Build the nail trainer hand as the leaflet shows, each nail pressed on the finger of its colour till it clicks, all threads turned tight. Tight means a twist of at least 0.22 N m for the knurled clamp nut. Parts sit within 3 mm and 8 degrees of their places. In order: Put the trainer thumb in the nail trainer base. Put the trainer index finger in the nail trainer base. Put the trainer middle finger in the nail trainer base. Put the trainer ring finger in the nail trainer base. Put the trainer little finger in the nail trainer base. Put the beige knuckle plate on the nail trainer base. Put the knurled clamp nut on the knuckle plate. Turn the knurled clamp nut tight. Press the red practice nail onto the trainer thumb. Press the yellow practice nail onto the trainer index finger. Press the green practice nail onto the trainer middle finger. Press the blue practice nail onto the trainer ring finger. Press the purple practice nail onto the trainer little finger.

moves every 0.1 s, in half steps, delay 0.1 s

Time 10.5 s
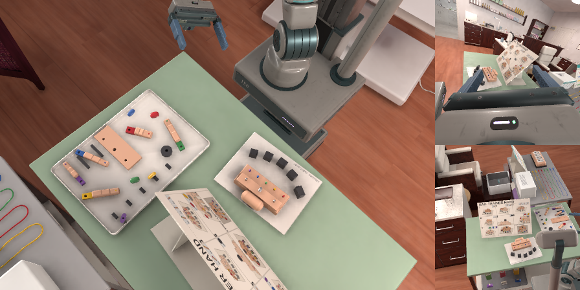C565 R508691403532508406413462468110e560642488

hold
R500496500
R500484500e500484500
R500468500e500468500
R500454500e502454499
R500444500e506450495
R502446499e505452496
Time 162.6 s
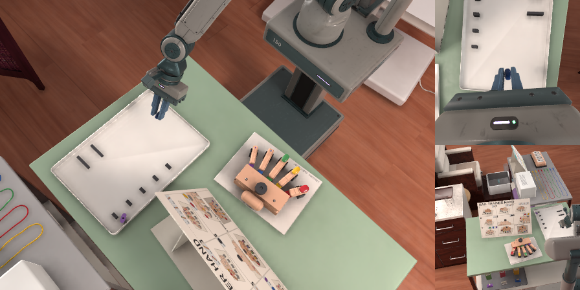C565 R479743382474589462417499555014e545626429

R620496470500494500500
R617498473500494500500e528470527
R618498471500494500500e518474531
R618498471499494498500e509480536
R620498473500494497500
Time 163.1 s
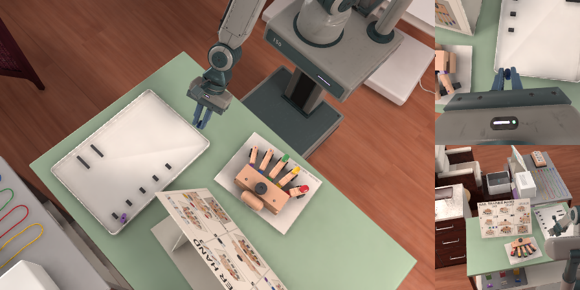C565 R509742375475589461414498551014e554617435

R620498473500494500500
R621498472500494500500
R618496471
R617496470499496498500
R616500471500496500500
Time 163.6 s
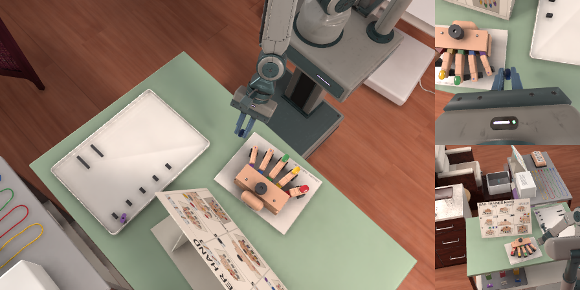C565 R538741369477589460412498547014e556615440

R608504477500496500500
R584512482
R555516487502498499500
R525518494
R508512497
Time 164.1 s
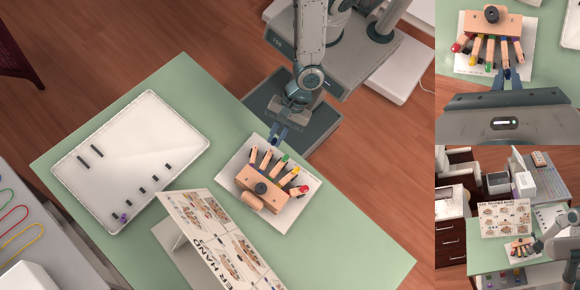C565 R559743364478589460411498545014e559616432

R500506500
R498504501
hold
hold
hold
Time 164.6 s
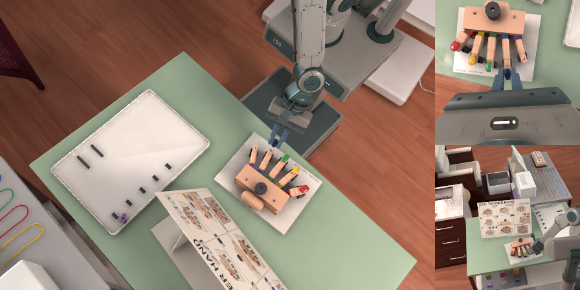C565 R559744364478589460411498545014e557617431

R496504491
R490508483497502500500
R486510475
R488508477
R494508485
R498510494
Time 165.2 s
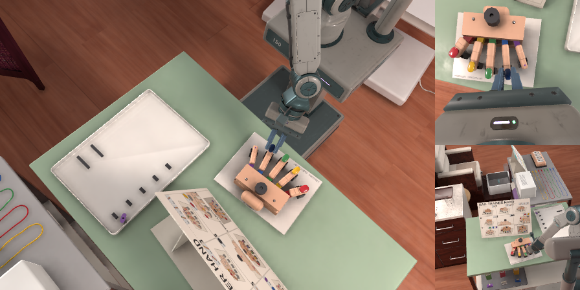C565 R557746360478588459411499546014e554620428

R500512500
R498512501
R498512501
R498518501
R498522501
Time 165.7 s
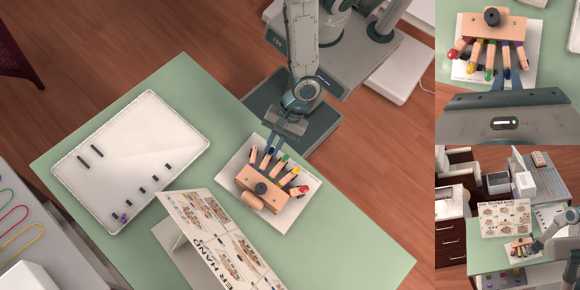C565 R557748359478588458411499546014e552622427

R498524501
hold
hold
R500512500
R500504500
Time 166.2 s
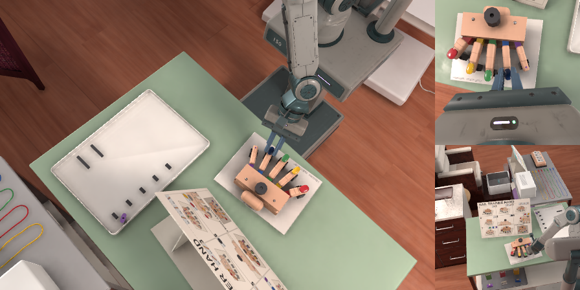C565 R557748359477587457411499545014e551622427

R500496500
R500490500
R500490500
hold
hold
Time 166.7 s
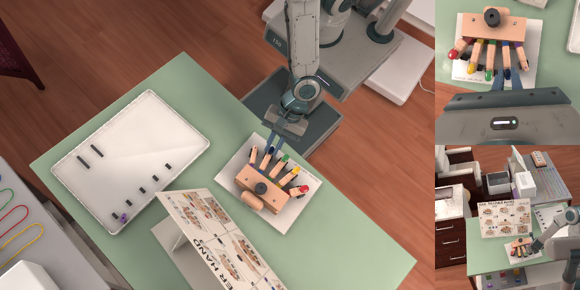C565 R557747359478588459411499546014e554621427

R500496500500500500510
R500496500500500500506
hold
R500500503
hold
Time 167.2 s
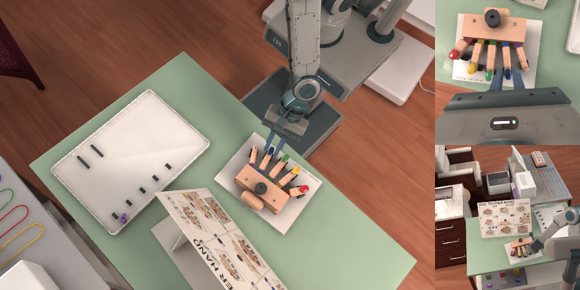C565 R557746359478588459411499546020e554620428

hold
hold
R497478500
R489458498
R456456491497498502500
R418474484492496503500
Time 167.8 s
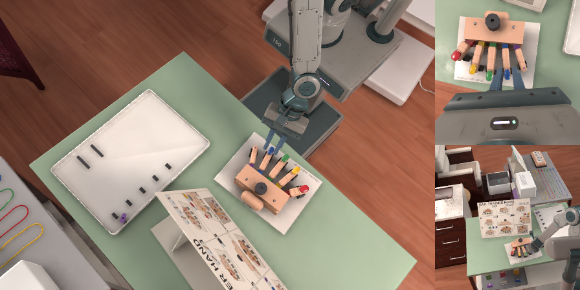C565 R556743359478588459411499546020e558617430

R389492478491496504500
R383500477488494504500
R384502475488492507500
R381502471485492506500
R384500469483492508500
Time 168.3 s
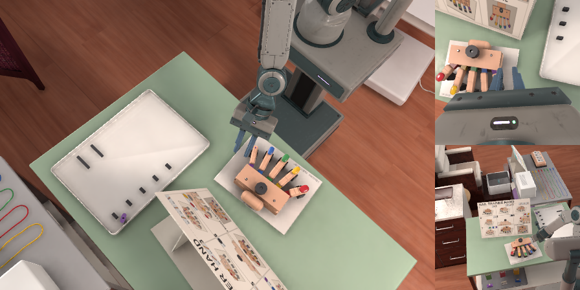C565 R532740354477584451409500542020e549620435

R386500468483492508500
R385500466483492508500
R386500461483492508500
R388502457482492506500
R391502454484492505500
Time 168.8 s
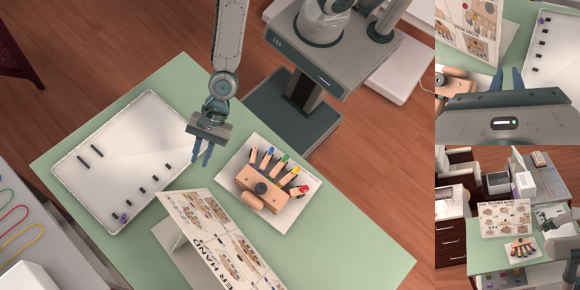C565 R503740345476575438406499535020e531633442

R393500450484492505500
R397500445484492505500
R397500442484492505500
R399504441486494505500
R404512442488494504500
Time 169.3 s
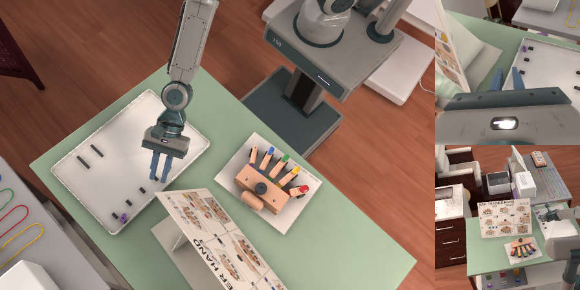C565 R477741332479565427404501528020e520650439

R418524447490496503500
R444536465
R471538482
R492528493498500501500
R498516497
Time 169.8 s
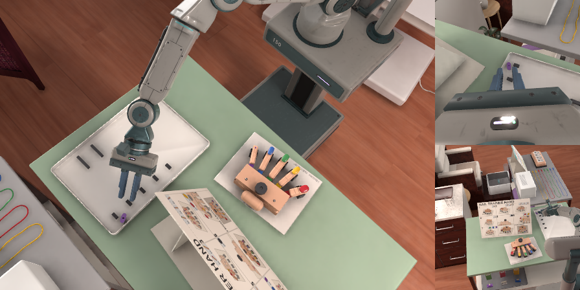C565 R459747322480560423403500525020e516667429

hold
R502504499
hold
hold
hold
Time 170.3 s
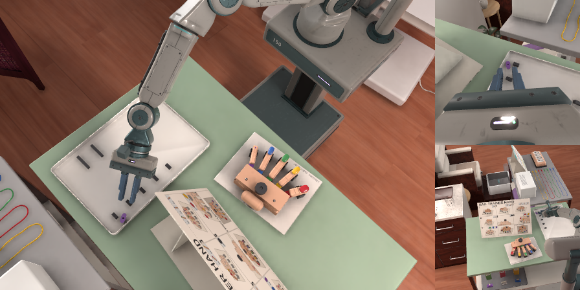C565 R459749321480560423403500525020e515670429

R496510485500500500497
R493520470
R491530462
R489528466
R490522477
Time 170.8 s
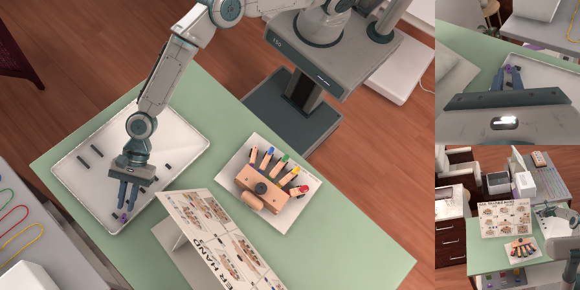C565 R458754316480560423403500525017e516674424

R495516486
R497514490
R498514494
R498510494
hold
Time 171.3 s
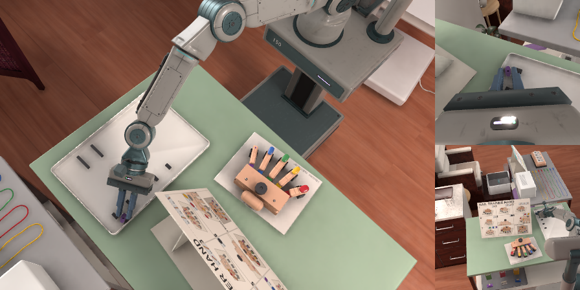C565 R456758312480560423403500525017e517681419

hold
hold
R499500498
hold
hold
hold
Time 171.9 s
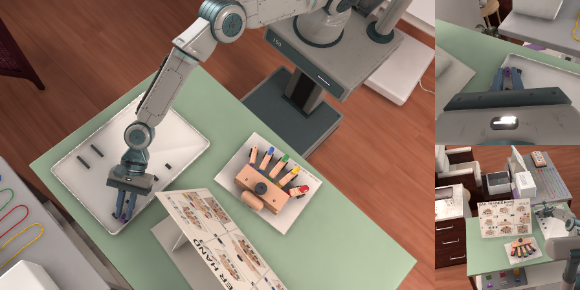C565 R456758312480560423403500526017e517681418

R499500498500500500493
hold
R500502500
hold
hold
hold
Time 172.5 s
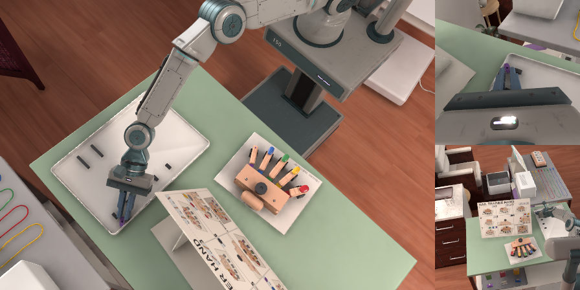C565 R456758312480560423403500525010e517682418

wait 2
R500490503500500500490
R500482503500498500500
R497482492500494500500
R494492482500490500500
R495500476500486500500
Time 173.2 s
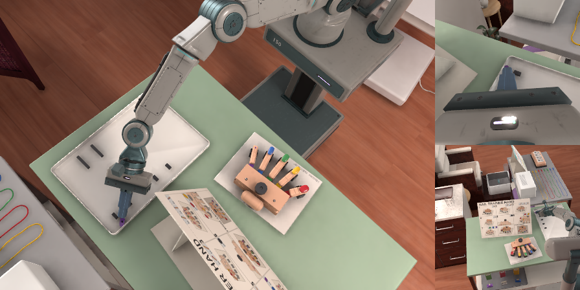C565 R456755311482560422403500523000e518680418

R496502481500484500500
R497504490
R499508496
R500508500
R500506500
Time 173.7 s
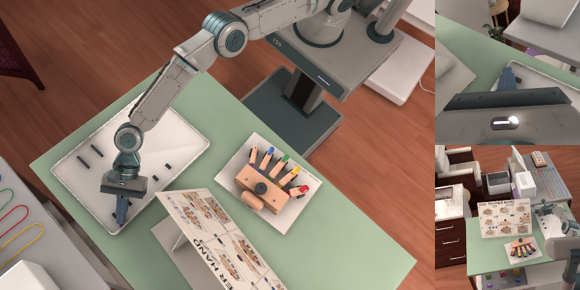C565 R455756308488560421401500515000e519688413

hold
hold
hold
R500500500500498500500
hold
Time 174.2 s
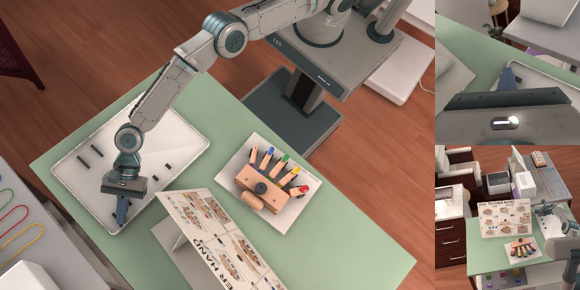C565 R455757308488560421401500515000e519689413

hold
hold
R500502500
hold
R501504502
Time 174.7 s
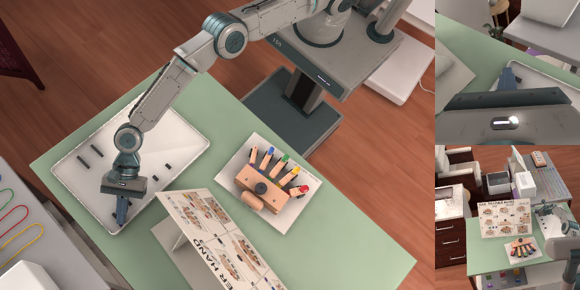C565 R455757308489560421401500514000e519689413

R502504506
R503502510
R504502515
R504504519
R503504520
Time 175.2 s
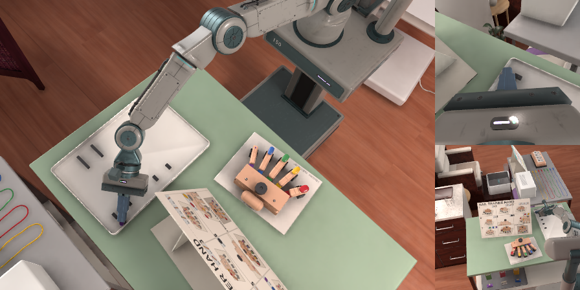C565 R456757310489560421401500514000e518687415

R503500520
R500498517
R501498514
R500500507
R500490503
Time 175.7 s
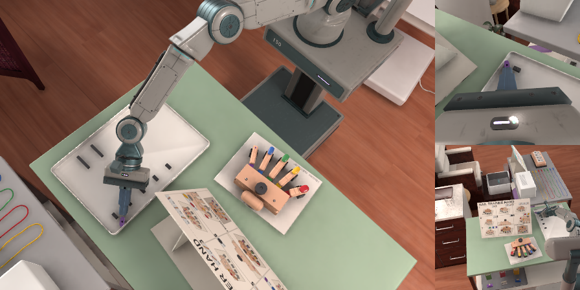C565 R456757315489560421401500514000e516684419

R500482503
R498484501
R500494500
hold
hold
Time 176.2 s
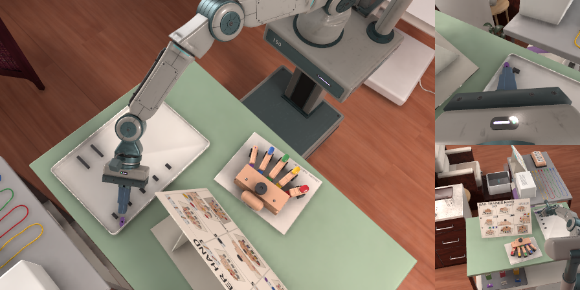C565 R456755315489560421401500514000e516681420

hold
R500500500500500500523
hold
hold
hold
hold
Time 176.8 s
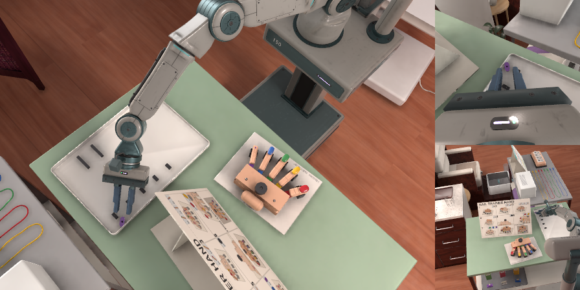C565 R456755315489560421401500514023e516681420

hold
R494498489504518499477
R488496477510536497500
R487494470512546496500
R486498471512550496500
R482500473512552496500
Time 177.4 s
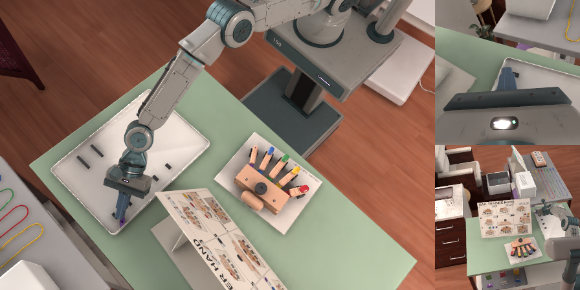C565 R454755311473565429407501536000e522677412

R484498469512548496500
R488502471509536498500
R492510479506520501500
R494516489
R499516496
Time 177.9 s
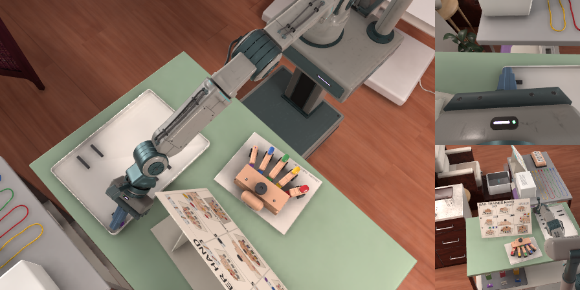C565 R450756305455570445422499562000e538682393

R500512500500502500500
hold
hold
hold
R498504501
R497508502
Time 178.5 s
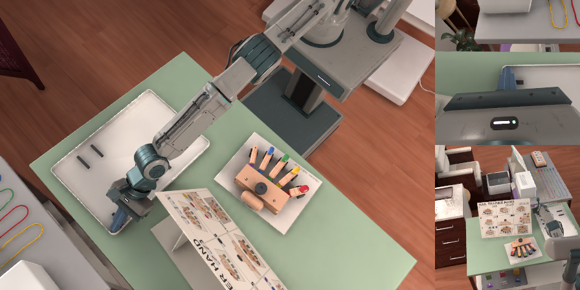C565 R450758305455570445422499563000e538685392

hold
hold
hold
R504500505
R508500511
R512500516
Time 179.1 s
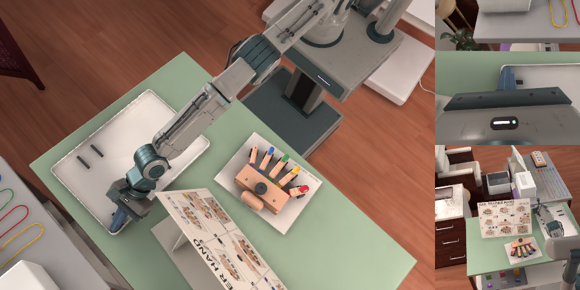C565 R450759305455570445422499563000e538685392

R514500519
R517500520
R520500520
R520500520
R517500520
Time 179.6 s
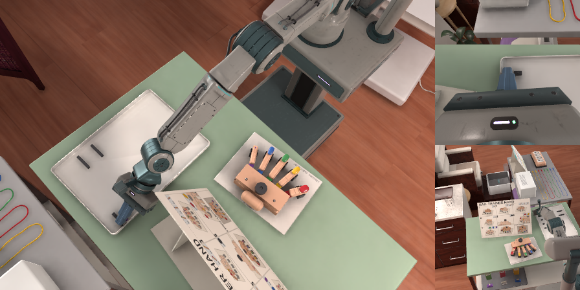C565 R454759310455570445422499563000e537675395

R513500518
R512498513
hold
hold
hold
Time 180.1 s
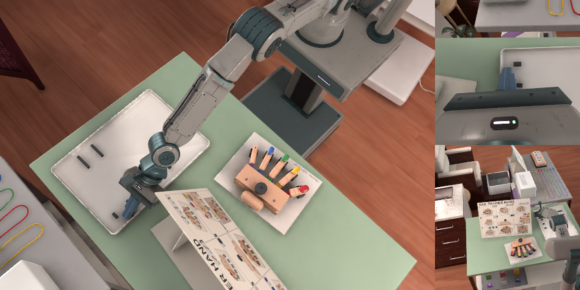C565 R458759314455570445422499563000e536669398

hold
R503498500
R504496502
R507496502
R510500503
R511502502
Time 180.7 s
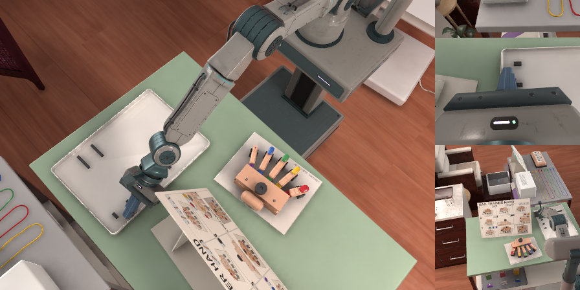C565 R458758314455570445422499563000e537668398

R510500503
R507500502
R504500502
hold
hold
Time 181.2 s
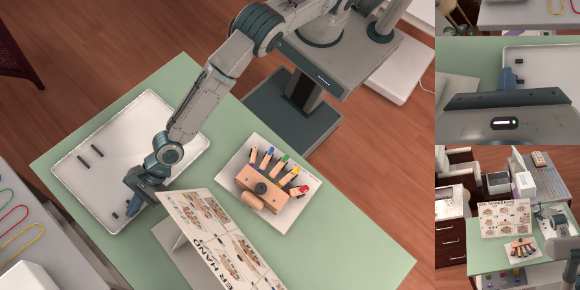C565 R460758314455570445422499563000e537666399

R500498500
R497494500
R496484501
R496476508
R498480524
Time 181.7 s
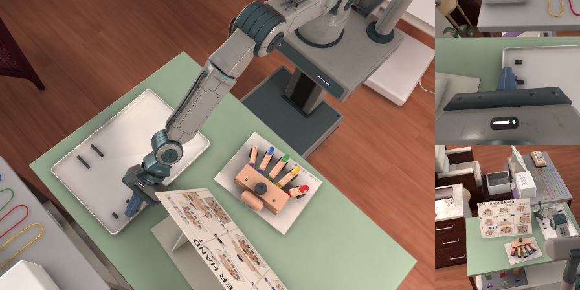C565 R460756314455570445422499563000e537666399

R500492540
R502500546
R505504544
R504502529
R502502516
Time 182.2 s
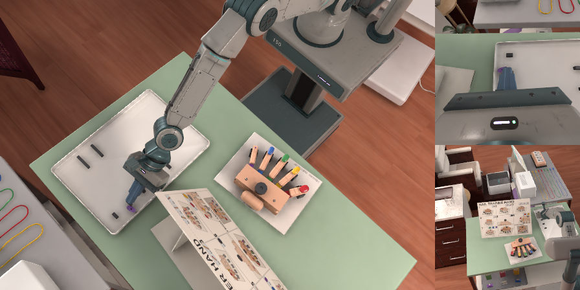C565 R460755324455570445422499563000e532659407

R501502504
hold
hold
hold
R500500500500500500540
R500500500500500500540
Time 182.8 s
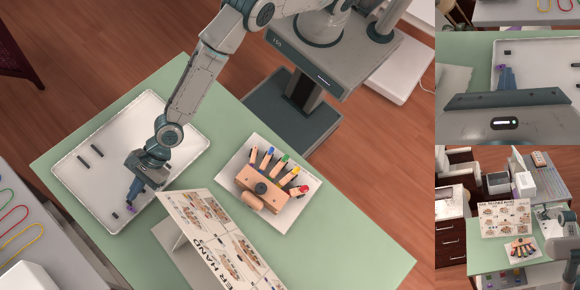C565 R460755325455570445422499563000e531658409

R500500500500500500540
R500500500500500500511
hold
hold
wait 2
R496506498
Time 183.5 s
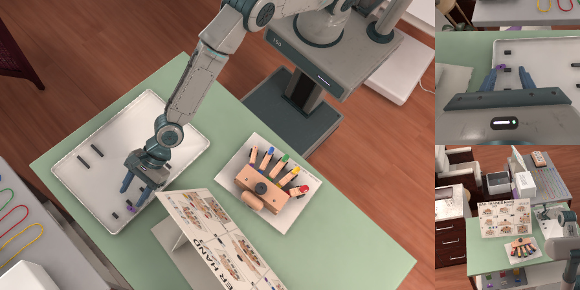C565 R460755325455570445422499563050e531658409

R490512497
R489516496
R491514494
R494508492
R491502492
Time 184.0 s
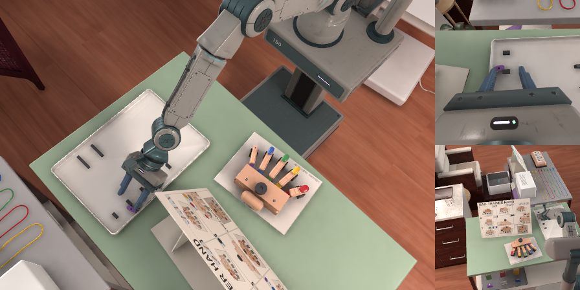C565 R459758324455570445422499563050e530661408

R489500488
R488500487
R486500485
R485500486
R488500487
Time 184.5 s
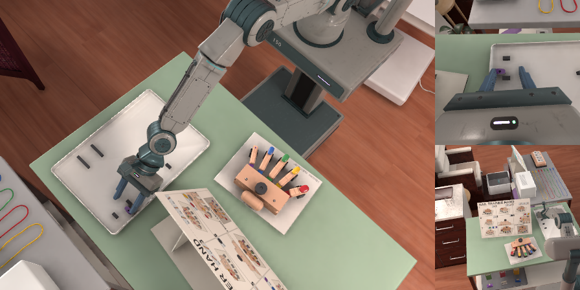C565 R455758321455570445422499563050e532665405

R492500489
R494498495
hold
hold
R498500497
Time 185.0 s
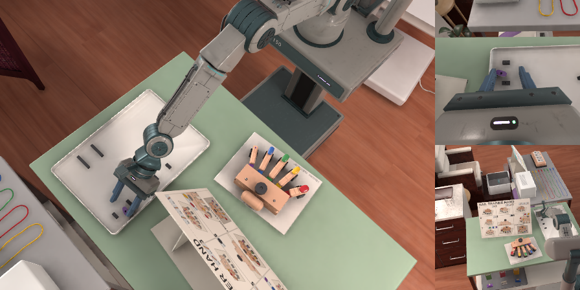C565 R454758319455570445422499563050e533667402

R495500494e498508497
R493500490e499512496
R490500490
R491500492
R494500492
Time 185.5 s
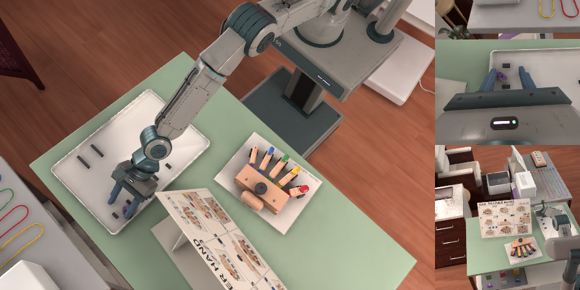C565 R452758317455570445422499563050e533670401

hold
hold
R500500500
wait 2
R498500501
R495500504
R495502504
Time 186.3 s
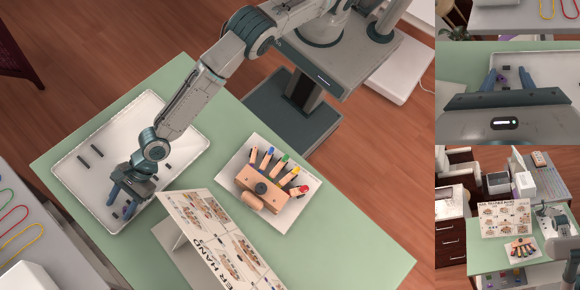C565 R451758316455570445422499563050e533671400

R495500504
R498494501
R500486500
R506480498
R513480498
